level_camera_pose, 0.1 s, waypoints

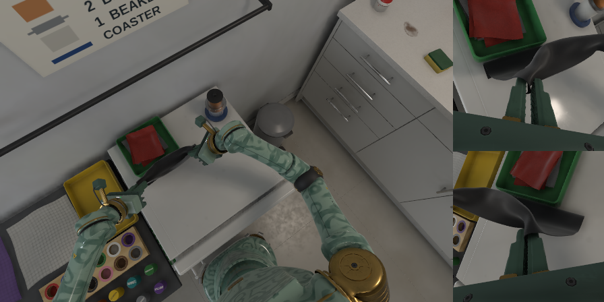R -110 769 242, -66 75 2, 33 26 90, 2. L -270 765 129, 21 74 64, 96 -27 0, 8. Base. Camera 1795, 0 95 31, 100 0 0
R472692311434575502533526590002 L432691282521574564596473500008 B500500500

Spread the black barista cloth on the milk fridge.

R473693310435576501536530588000 L433692281521575563595470503007
